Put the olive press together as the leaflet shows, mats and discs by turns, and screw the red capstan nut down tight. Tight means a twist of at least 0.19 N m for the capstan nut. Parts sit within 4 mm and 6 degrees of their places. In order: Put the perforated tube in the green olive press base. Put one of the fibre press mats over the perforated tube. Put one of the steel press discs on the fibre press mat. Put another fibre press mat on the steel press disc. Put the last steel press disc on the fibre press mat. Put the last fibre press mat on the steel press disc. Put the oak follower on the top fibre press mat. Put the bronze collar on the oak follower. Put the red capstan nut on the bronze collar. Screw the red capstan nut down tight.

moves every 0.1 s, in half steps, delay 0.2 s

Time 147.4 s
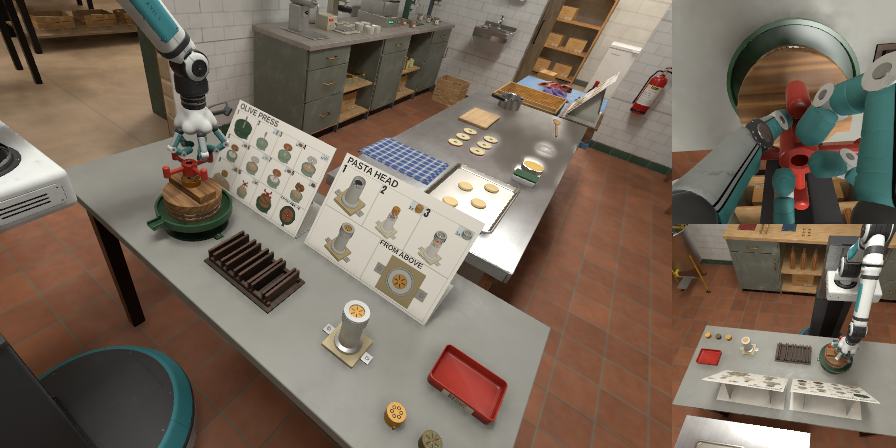C540 R425636466500600500492500400022t500498648i525492609m516522608r484522608l474492609e383497412

R474502422500486498500
R449502440500486498500
R427502464498486500500t500503499
R420502495498486500500t500503499
R425502528500486500500t500503499
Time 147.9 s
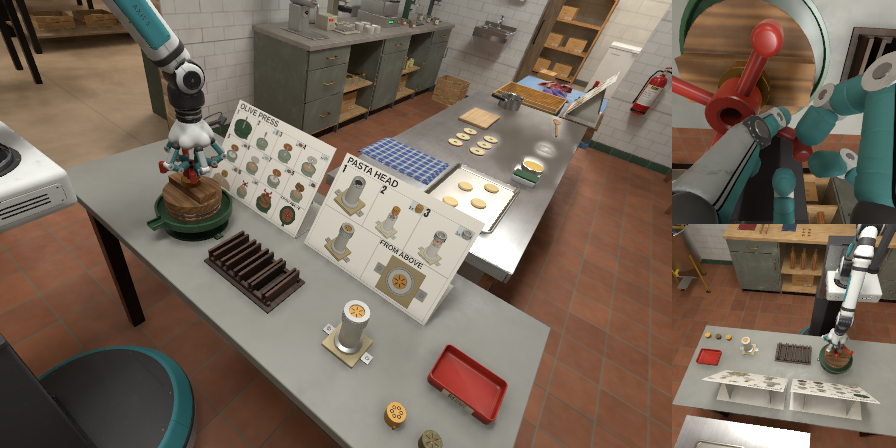C540 R422636449500600501504501400022t500497648i525492609m516522608r484522608l474492609e379493404

R443502554500486500500t500502499
R470502572500486502500
R502504578500486502500t500499500
R534504573500486502500
R558502553502484500500t500496502
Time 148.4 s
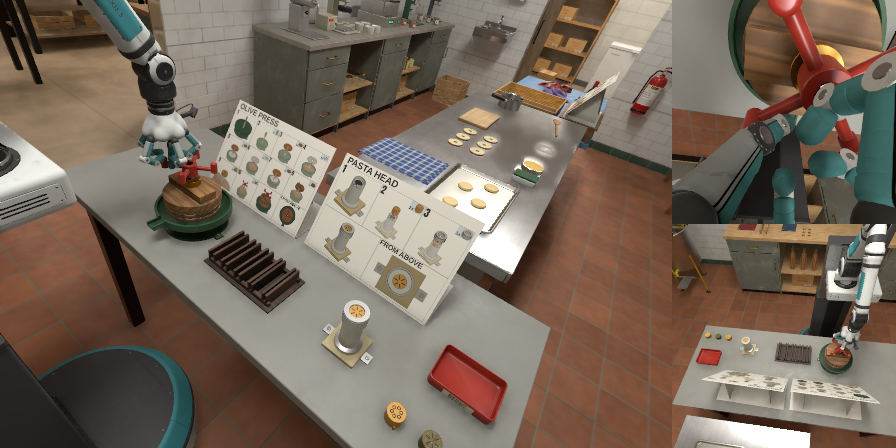C540 R406636457500600500517500401022t500503645i525492609m516522608r484522608l474492609e373492407

R574502526502484500500
R579502494502486500500t500496502
R571502464500486500500
R551502438500486500500t500499501
R525502422500486498500
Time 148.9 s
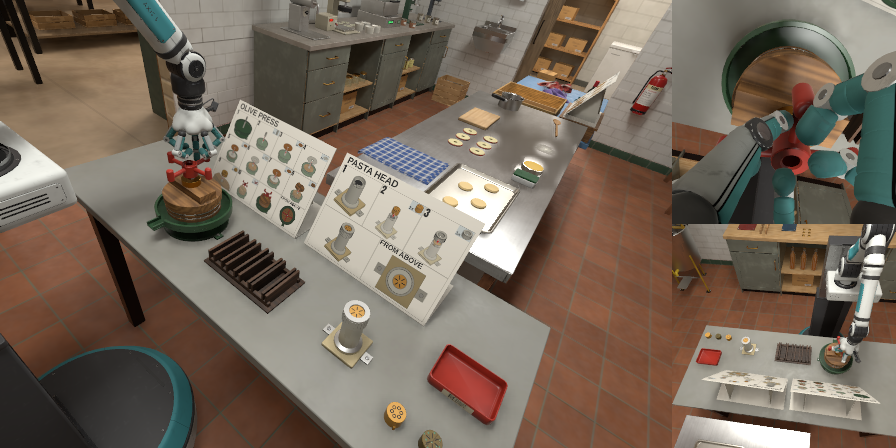C540 R423637467500600500531500405021t500499647i525492609m516522608r484522608l474492609e383498413

R493502419500486498500t500502499
R460502428500486500500
R438502451500486500500t500503498
R424502478500486500500t500502499
R423502510498486500500t500502499
